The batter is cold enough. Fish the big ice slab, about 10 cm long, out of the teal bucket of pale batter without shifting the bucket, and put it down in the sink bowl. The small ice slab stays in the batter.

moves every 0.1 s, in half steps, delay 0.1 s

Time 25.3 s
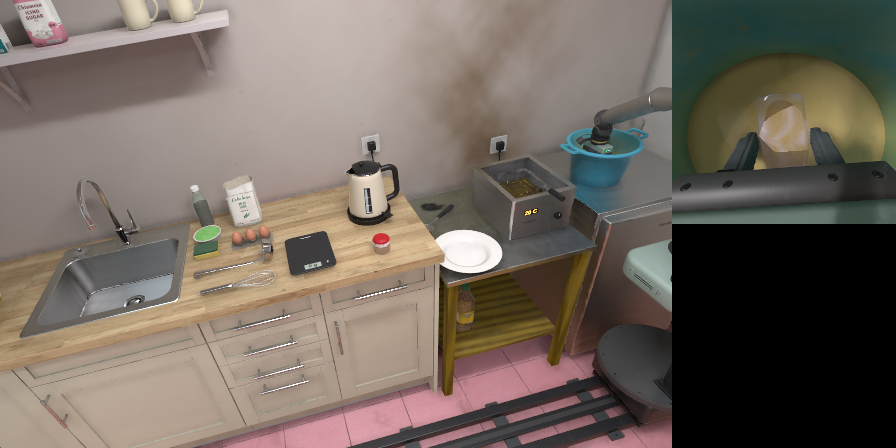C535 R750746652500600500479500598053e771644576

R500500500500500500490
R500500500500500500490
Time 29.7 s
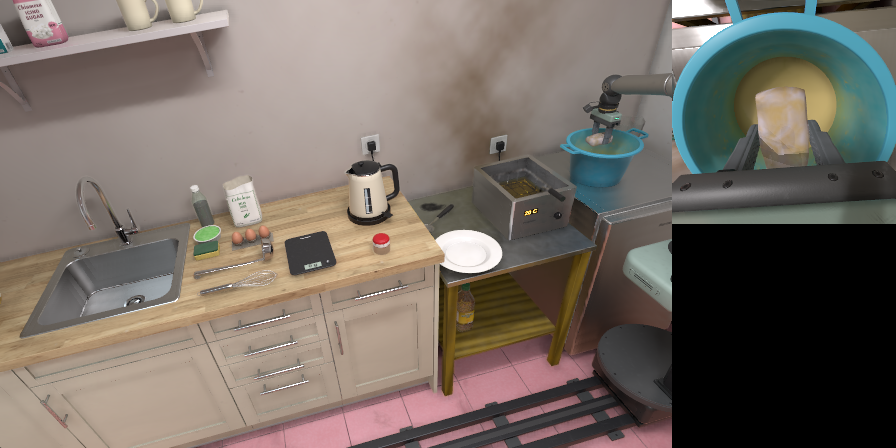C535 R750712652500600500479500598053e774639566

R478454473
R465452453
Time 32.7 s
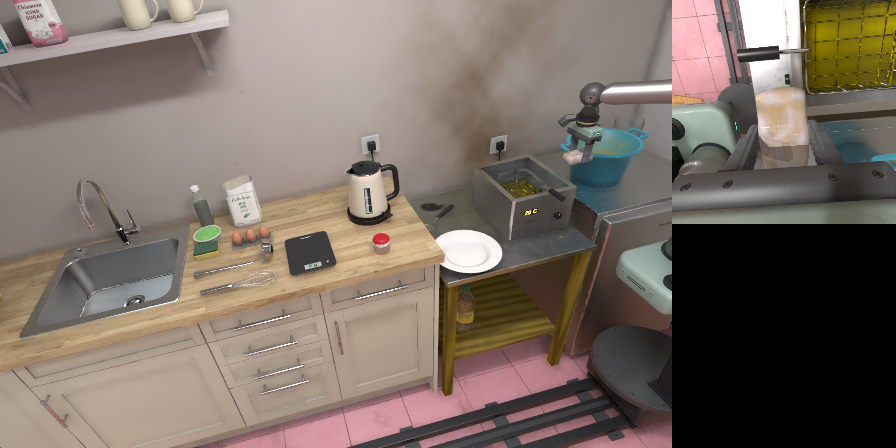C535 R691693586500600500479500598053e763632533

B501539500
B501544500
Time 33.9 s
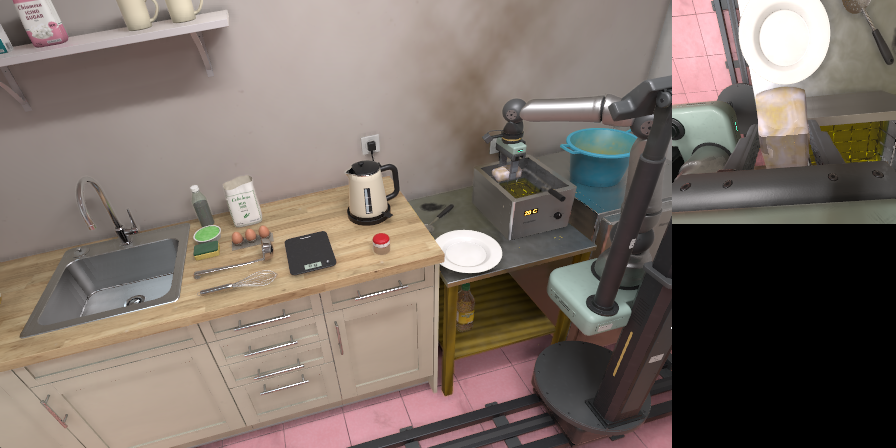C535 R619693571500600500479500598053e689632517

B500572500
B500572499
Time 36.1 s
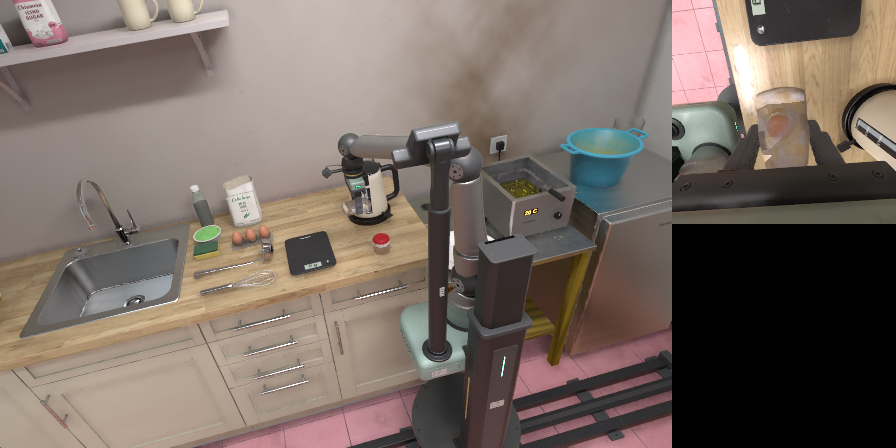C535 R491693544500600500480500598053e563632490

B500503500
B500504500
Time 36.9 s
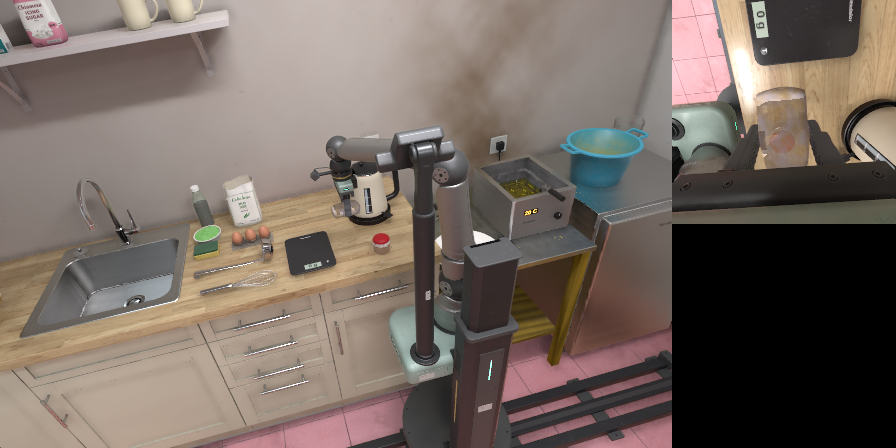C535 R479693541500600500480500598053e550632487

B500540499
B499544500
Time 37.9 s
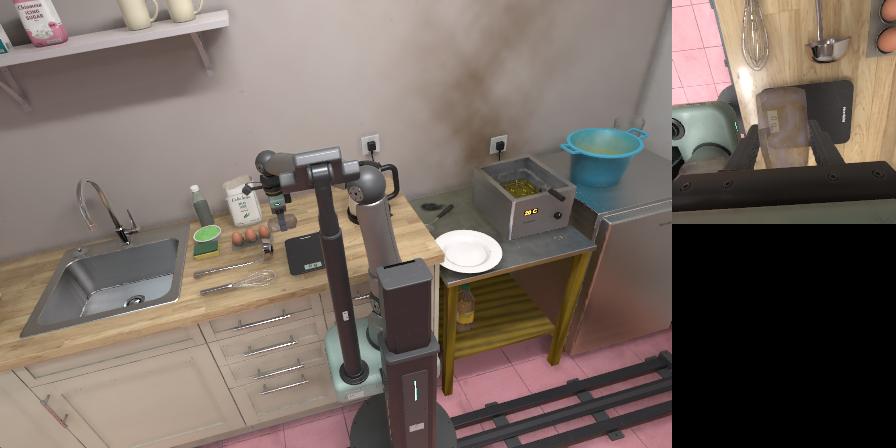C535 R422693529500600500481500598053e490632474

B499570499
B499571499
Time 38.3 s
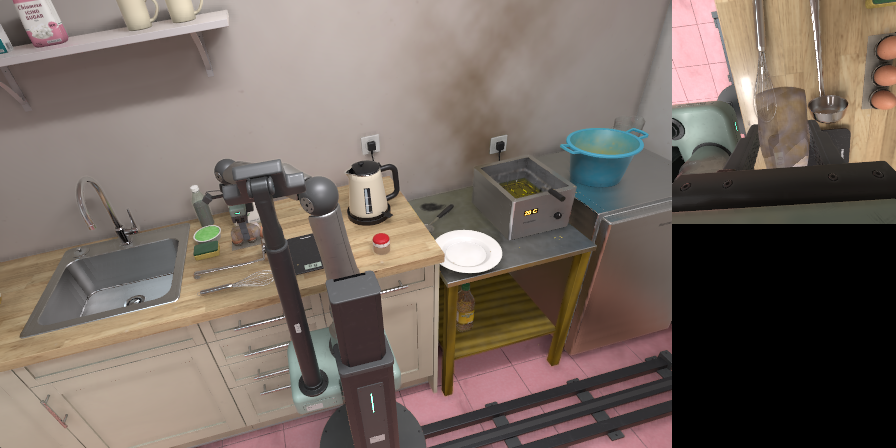C535 R391693523500600500481500598053e459632467

B499572499
B499571499
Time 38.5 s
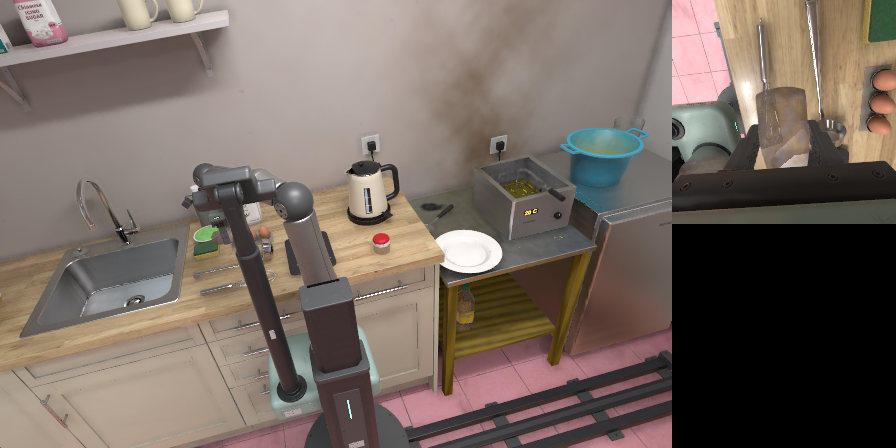C535 R375693519500600500481500598053e443632464

B498570499
B498567499
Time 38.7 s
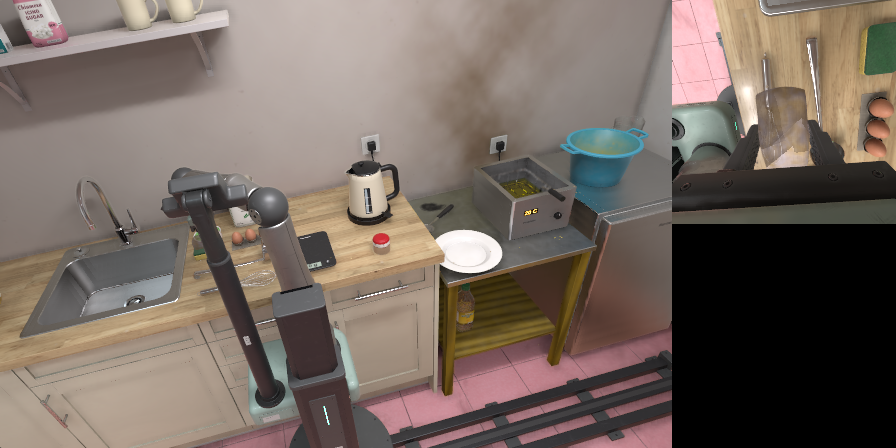C535 R360693516500600500481500598053e428632460

B499566499
B499564499
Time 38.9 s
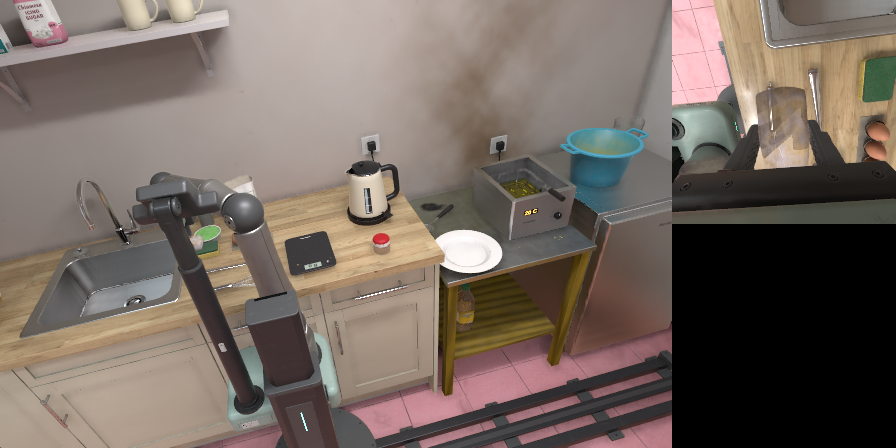C535 R345693513500600500482500598053e413632457

B498560500
B498557500
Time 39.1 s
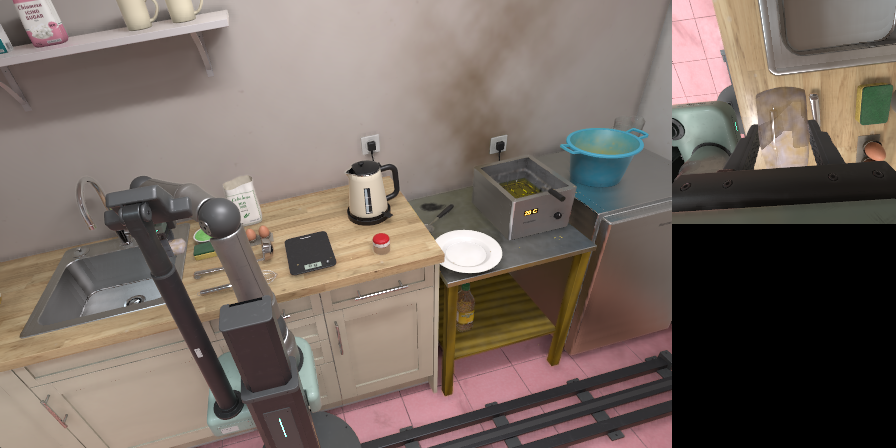C535 R331693510500600500482500598053e400632454

B499554499
B499550499
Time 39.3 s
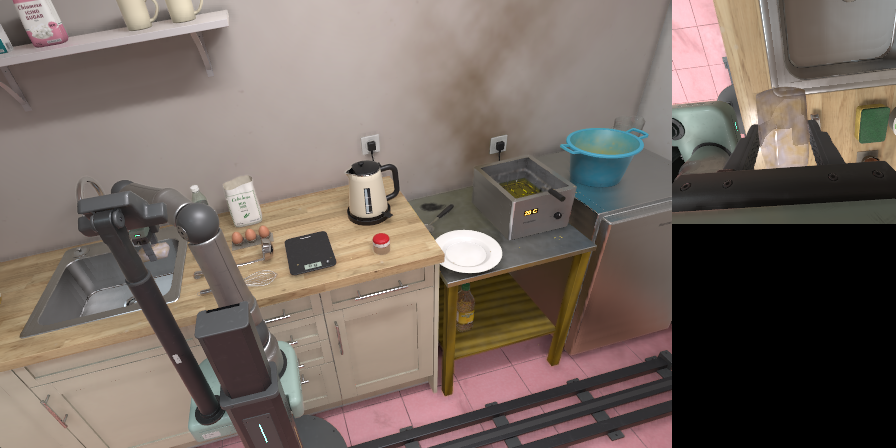C535 R319693507500600500482500598053e388632452

B499546499
B499541499
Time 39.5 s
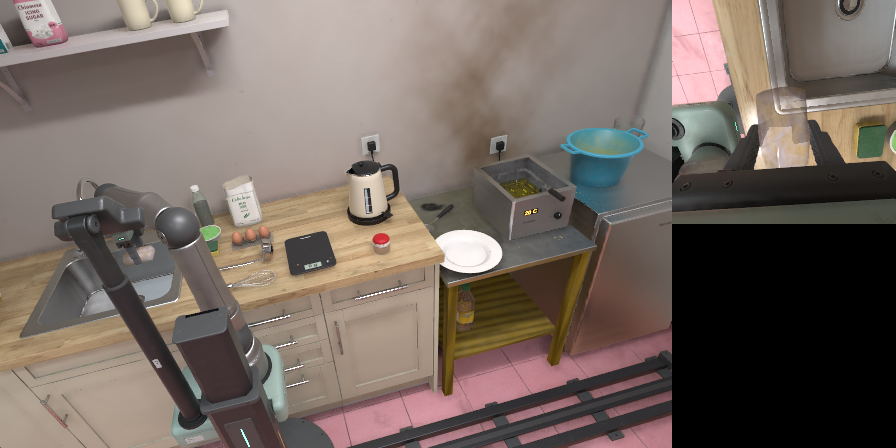C535 R308693505500600500482500598053e378632449

B498537500
B499532500
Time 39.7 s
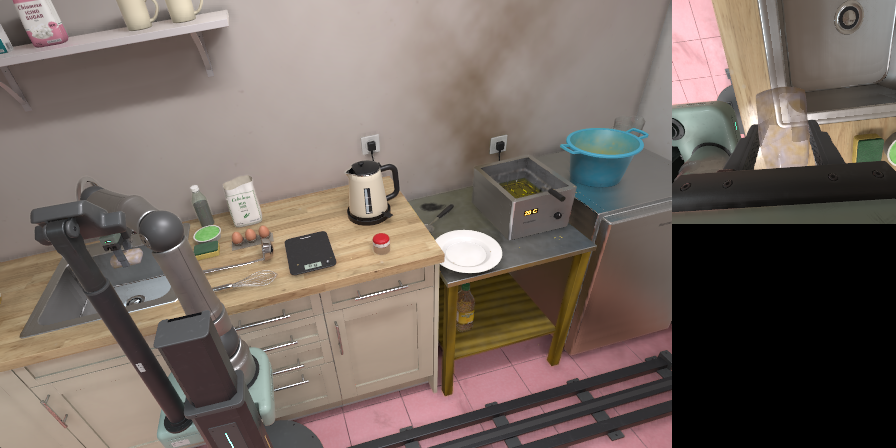C535 R300693503500600500482500598053e369632447

B500527500
B499522499
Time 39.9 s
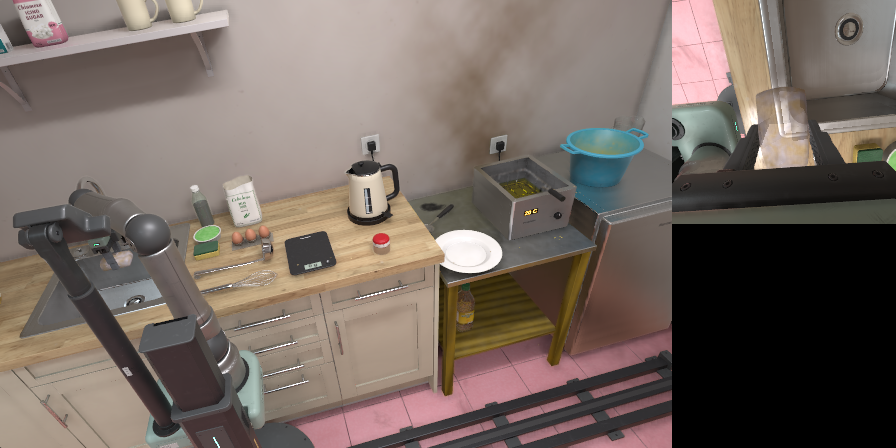C535 R293693502500600500482500598053e363632446

B499516499
B500510500
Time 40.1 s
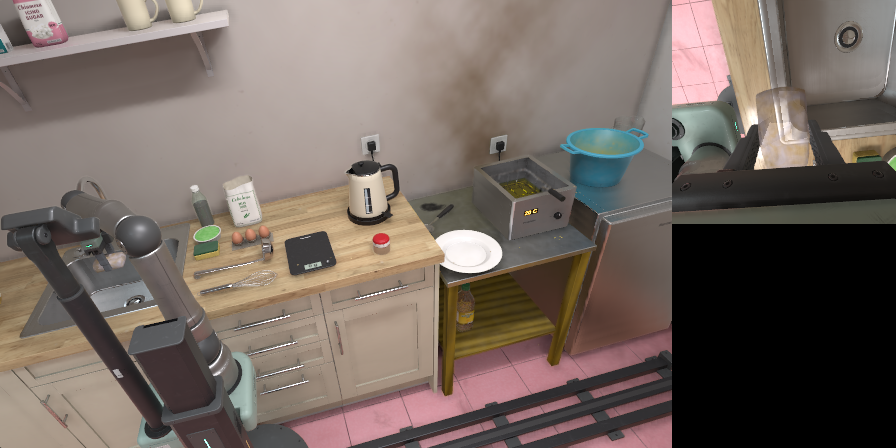C535 R289693501500600500482500598053e360632445

B500505500
hold
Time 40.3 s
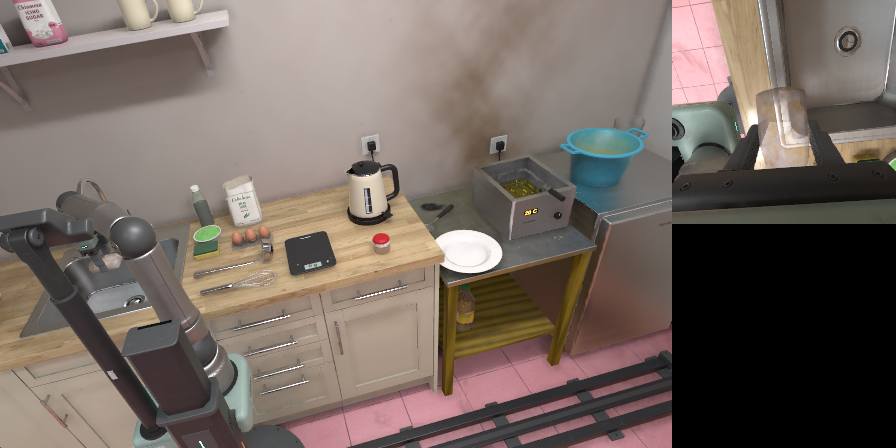C535 R287693501500600500482500598053e358632445

hold
hold
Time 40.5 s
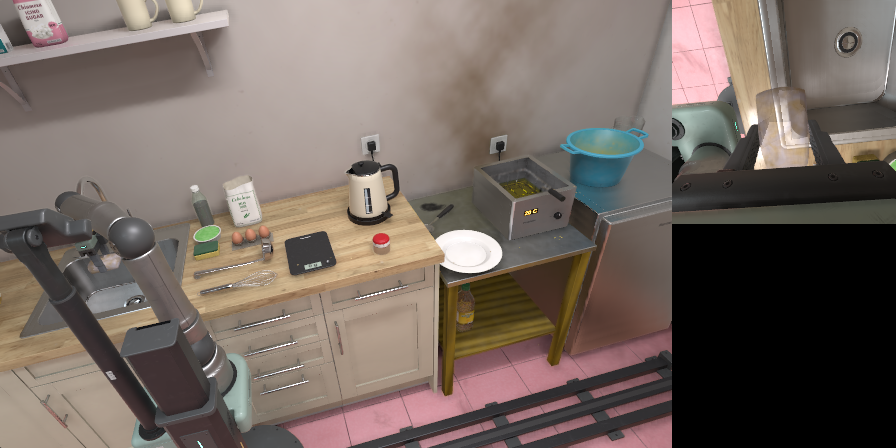C535 R287693501500600500482500598053e358632445

hold
R492508507
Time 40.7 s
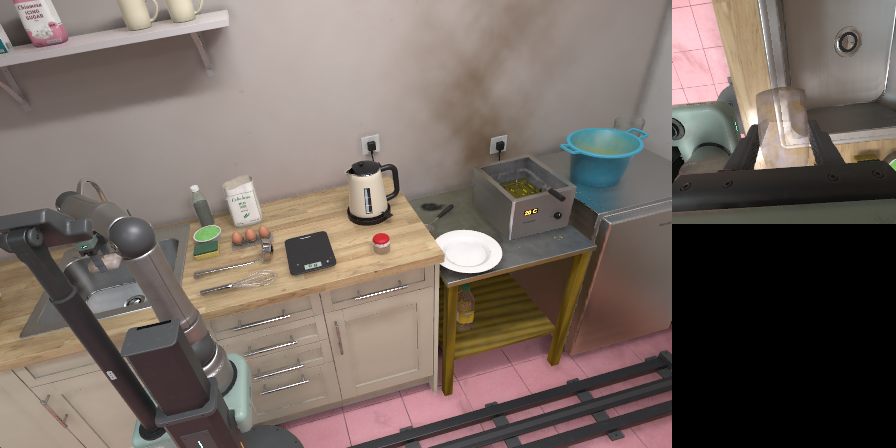C535 R287693501500600500482500598053e358632445

R480520517
R466534528
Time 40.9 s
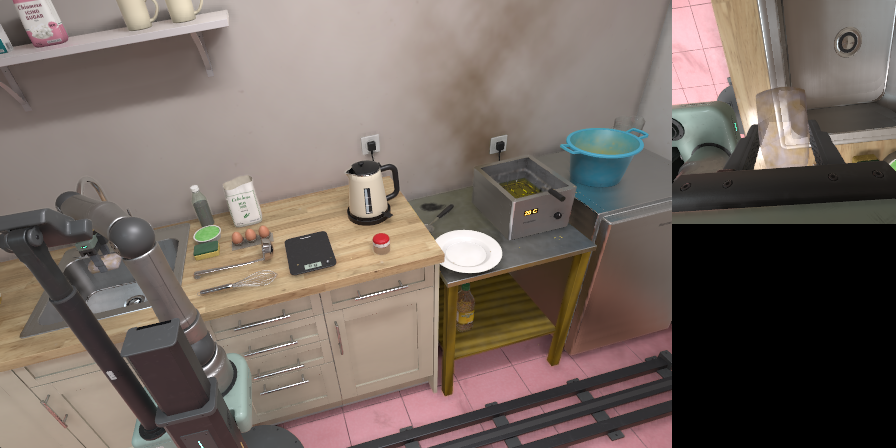C535 R286694502500600500482500598053e357632448

R457544537
R449554544
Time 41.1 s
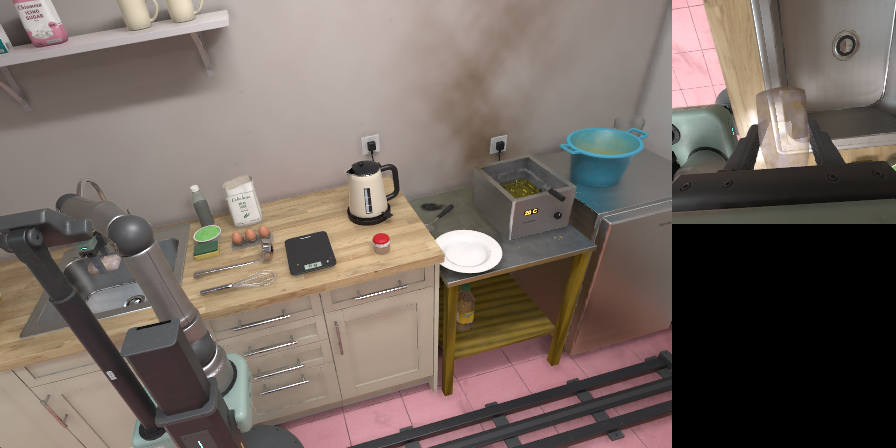C535 R281698505500600500482500598053e352633453

R443560547
R443564547
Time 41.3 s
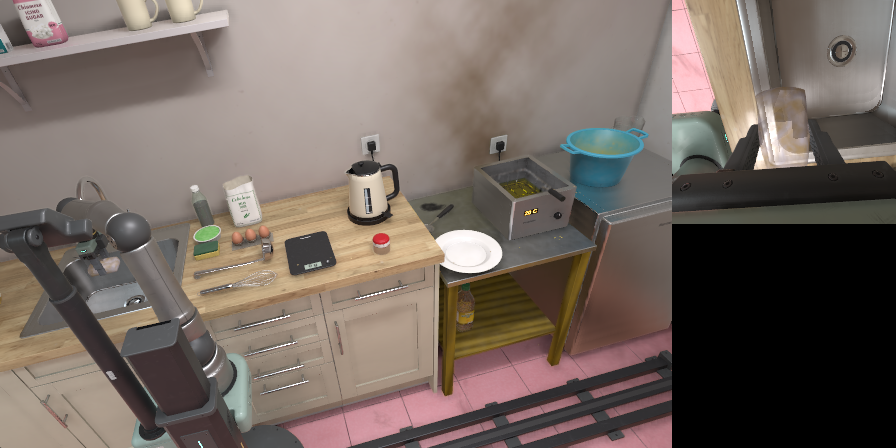C535 R275705510500600500482500598053e347636460

R443566547
R449570544
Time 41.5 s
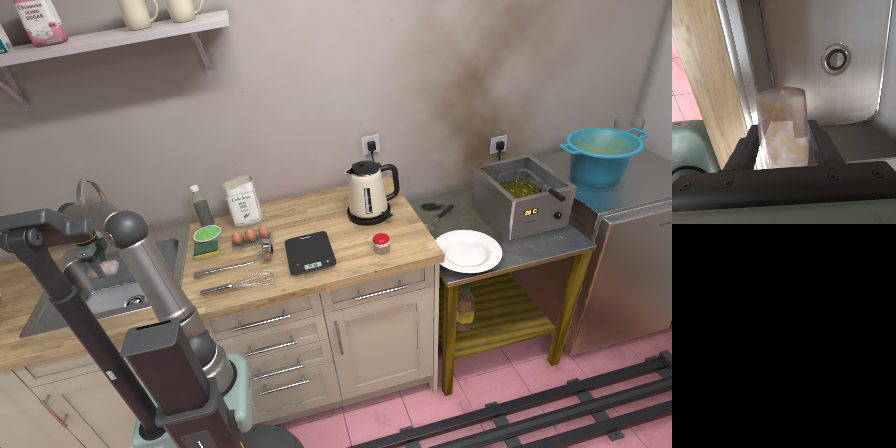C535 R269712516500600500482500598053e341639467

R453578539
R461584532
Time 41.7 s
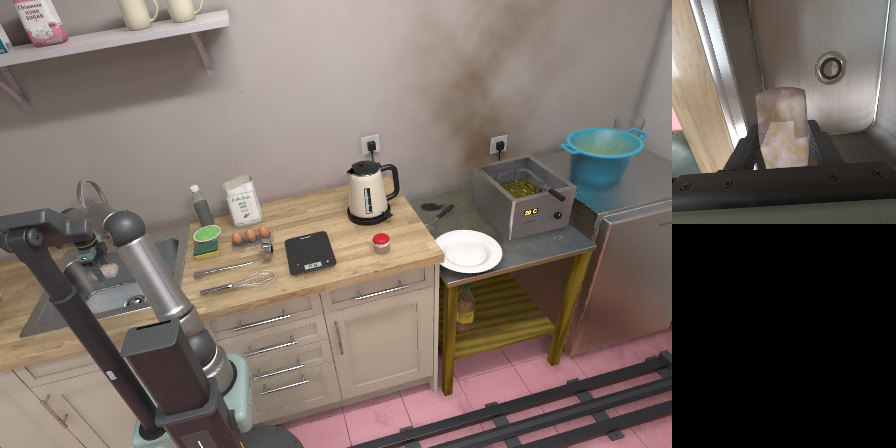C535 R263721520500600500482500598053e335643473

R469588527
R477592520
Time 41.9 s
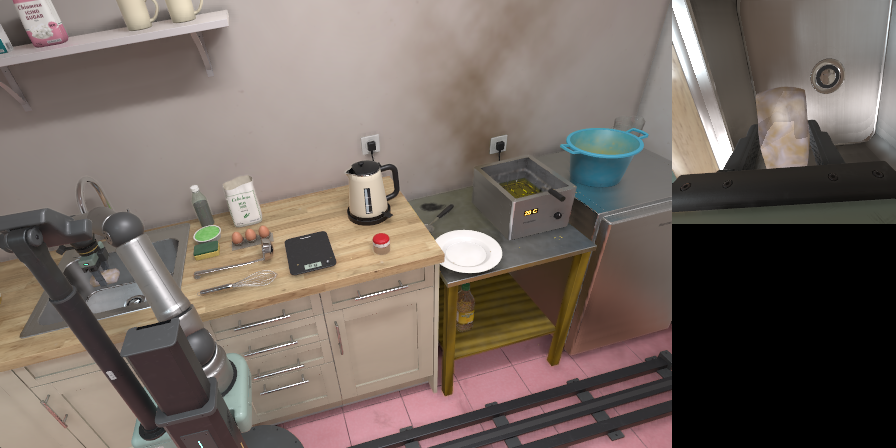C535 R259730524500600500482500598053e331647478

R485596512
R492598507
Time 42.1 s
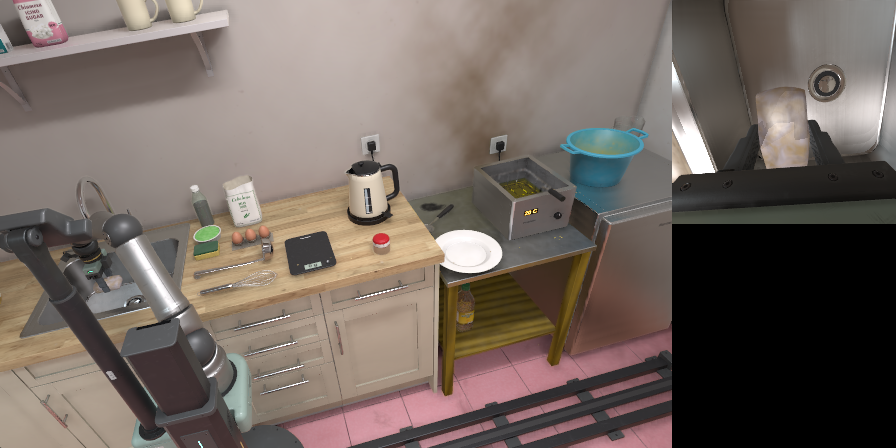C535 R257741526500600500482500598053e327651481

R496596503
R500588500
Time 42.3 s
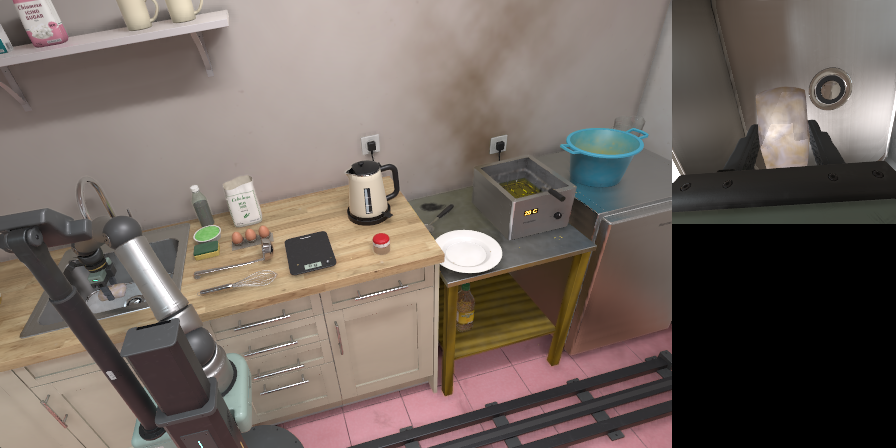C535 R256752526500600500482500598053e324654484

R501576498
R500556500
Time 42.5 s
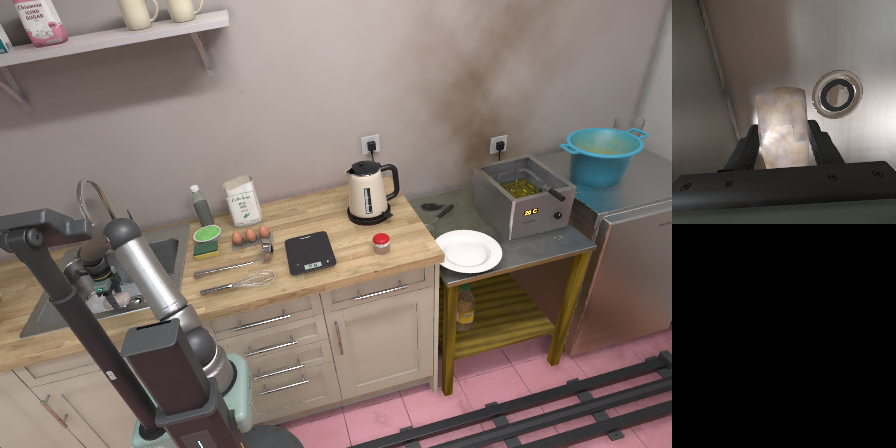C535 R256762526500600500482500598053e322657487

R500538500
R502518501
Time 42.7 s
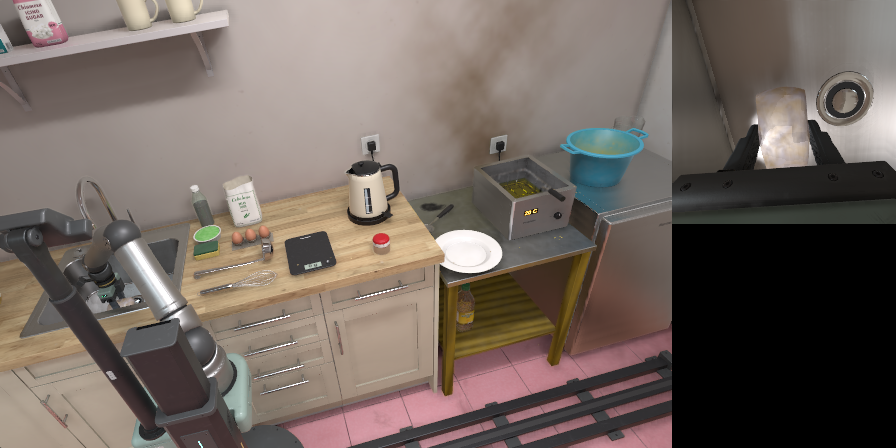C535 R256768526500600500482500598053e321659488

R500504500
hold
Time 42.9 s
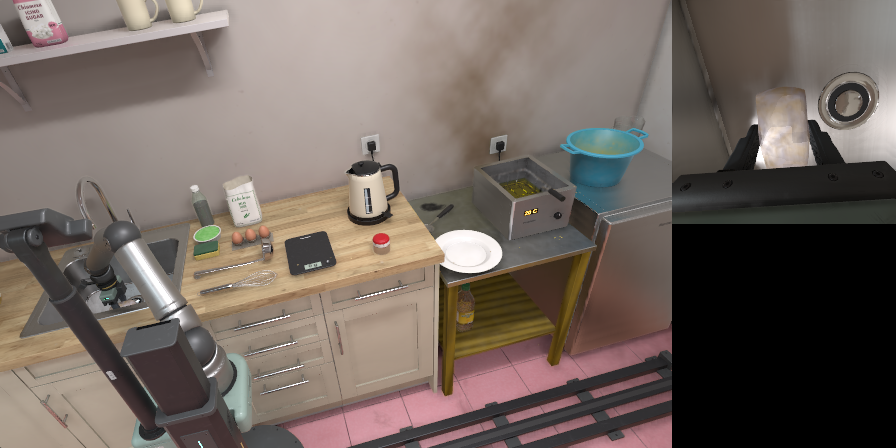C535 R256769526500600500482500598053e320659488

hold
R500514500
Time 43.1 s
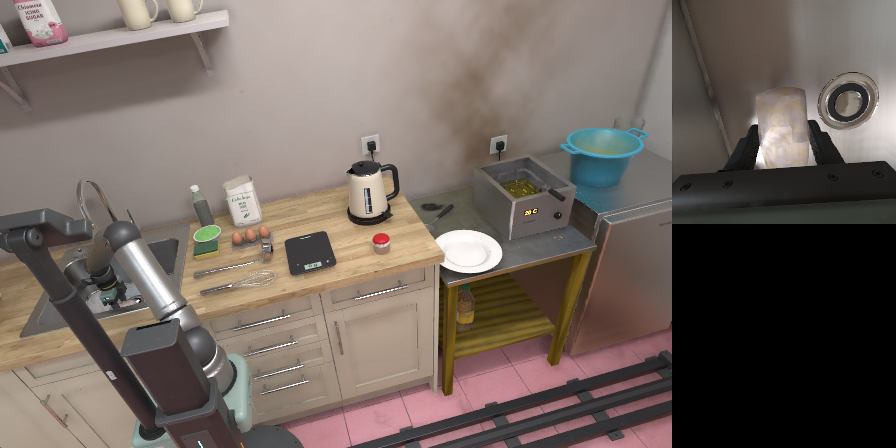C535 R256769526500600500482500598053e320659488

R500530500
R500540500
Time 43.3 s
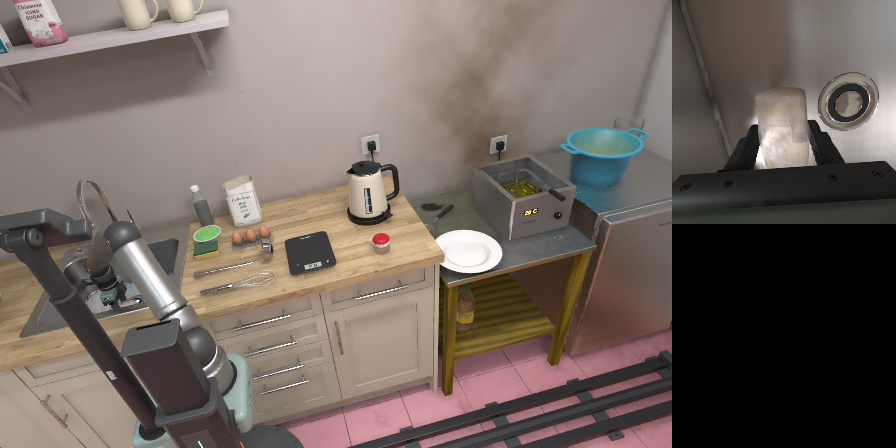C535 R256772526500600500482500598053e319661489

R501540498
R500532500
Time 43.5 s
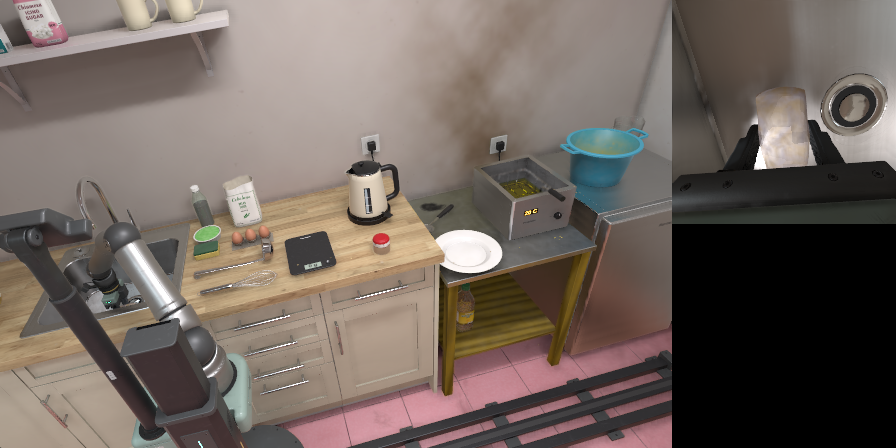C535 R256776526500600500482500598053e318663490

R500522500
R500516500
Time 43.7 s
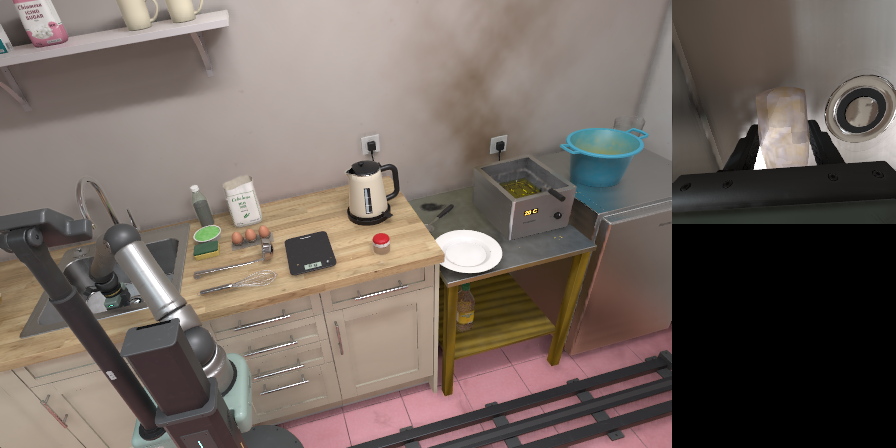C535 R256780526500600500482500598053e317664491

R500516500
R500510500
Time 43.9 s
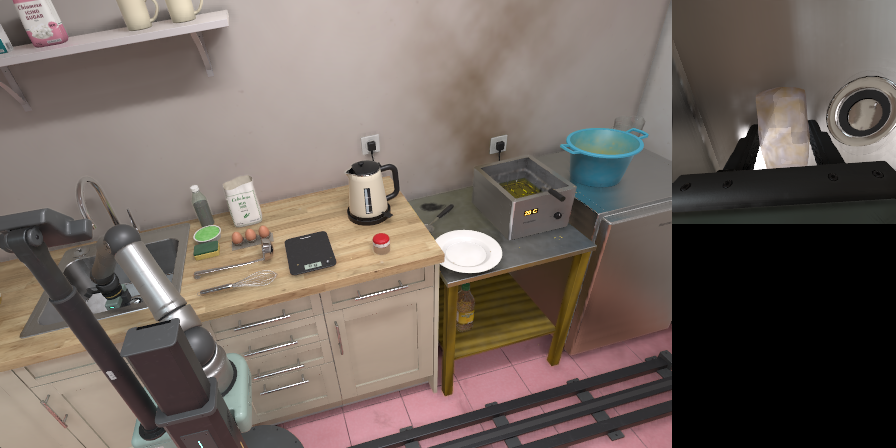C535 R256781526500600500482500598053e316665492

hold
hold
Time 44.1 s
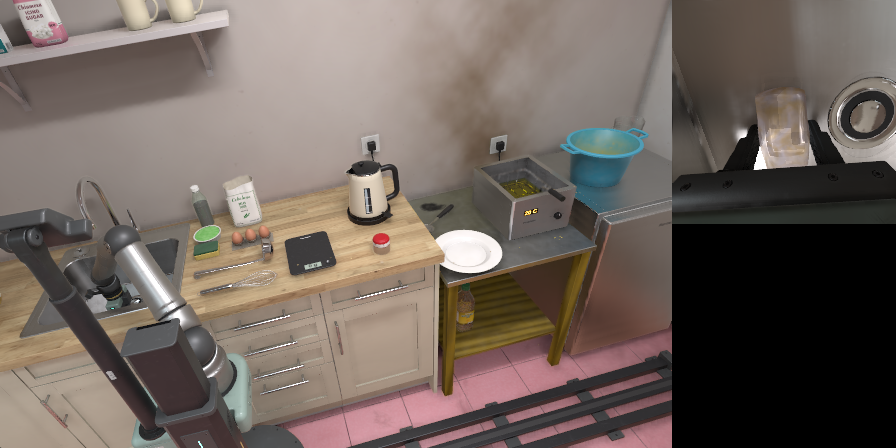C535 R256782526500600500482500598053e316665492

R502504501500500500527
hold
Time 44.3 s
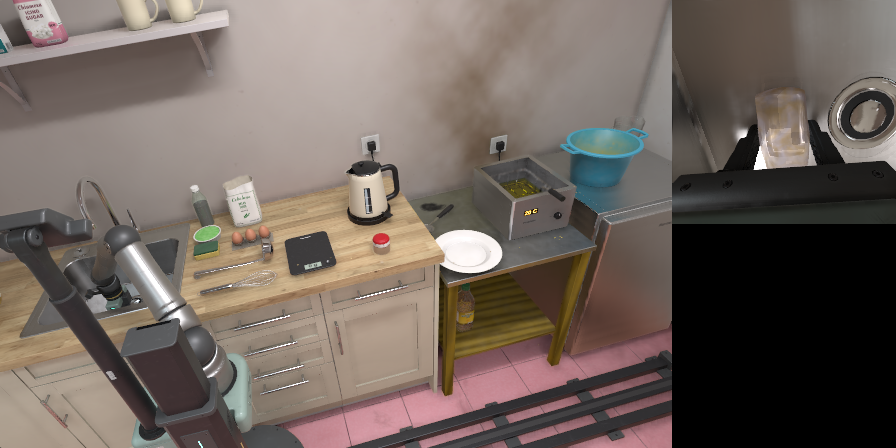C535 R256782526500600500482500598053e316665492

hold
hold
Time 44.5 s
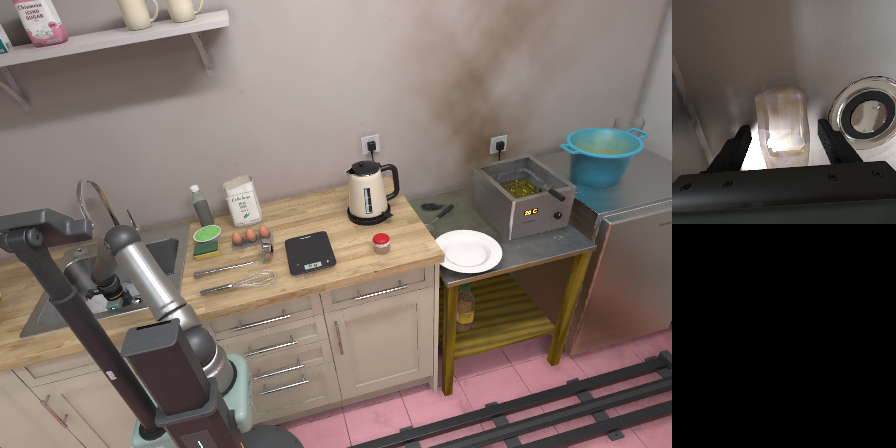C535 R256782526500600500482500598080e316666492

R500490500
R500476500
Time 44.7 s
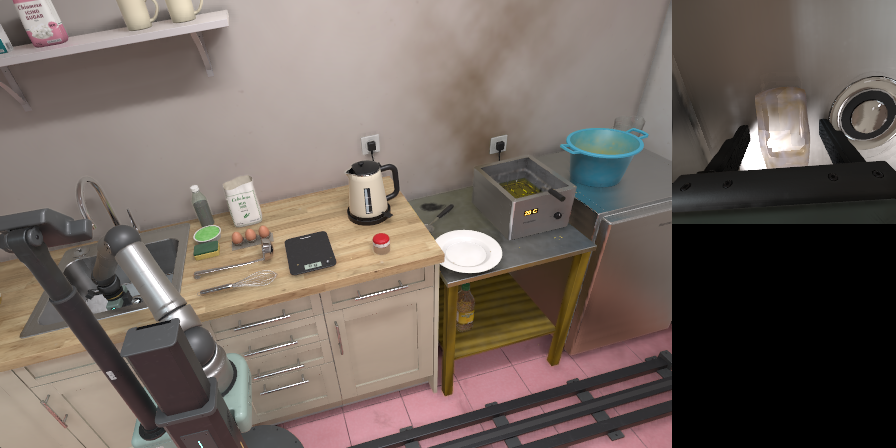C535 R256782526500600500482500598080e317665492

R500454500
R498434499
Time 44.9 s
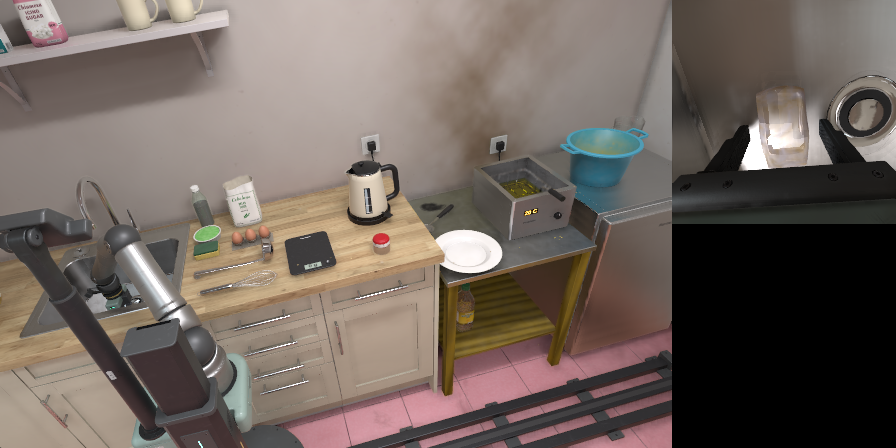C535 R256779526500600500482500598080e318663490

R498414499
R500400500
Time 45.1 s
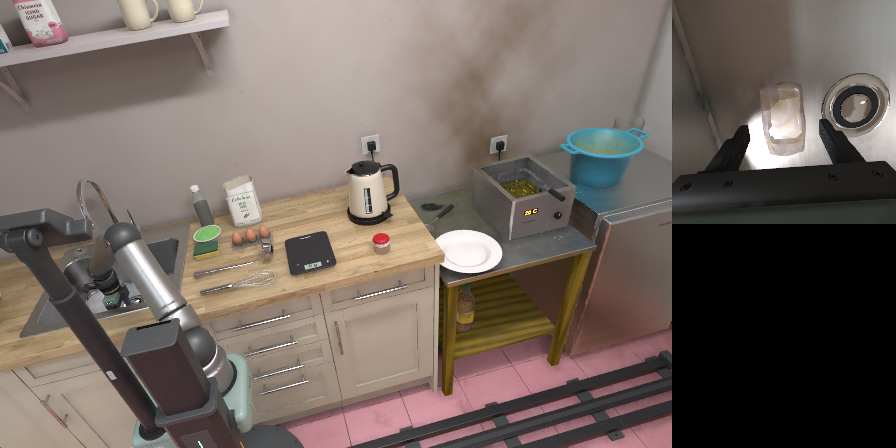C535 R256770526500600500482500598080e321659488

R502392501
R500392500
